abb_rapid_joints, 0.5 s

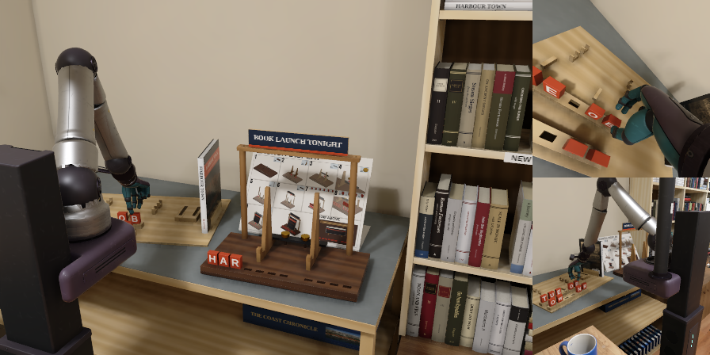R joints -33 46 -11 109 3 -11 11, 532 209 81, 0 0 -100, 97 24 0, 33, tips 15 23 124, 24 71 126, 7 70 125, -10 40 66, -21 39 59. Torso joints 795. Base. Camera -788 -826 802, 86 35 -36, 38 -93 -1
MoveAbsJ [-33.1,46.2,-10.6,109.1,3.3,-11.2,10.8], vmax, fine, tool0;
g_MoveTo 32.6;
Set_thumb [15.2,22.9,124.4];
Set_index [24.2,71.0,125.8];
Set_middle [6.5,70.1,125.1];
Set_ring [-9.9,40.1,66.1];
Set_little [-21.2,39.3,59.4];
Set_torso [795.2];
Set_base [0.0,0.0,0.0];

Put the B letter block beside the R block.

MoveAbsJ [-32.8,46.1,-10.5,109.4,3.1,-11.4,10.7], vmax, fine, tool0;
g_MoveTo 32.7;
Set_thumb [15.3,23.0,124.4];
Set_index [24.2,70.9,125.8];
Set_ring [-10.0,40.1,65.5];
Set_little [-21.8,39.6,59.5];
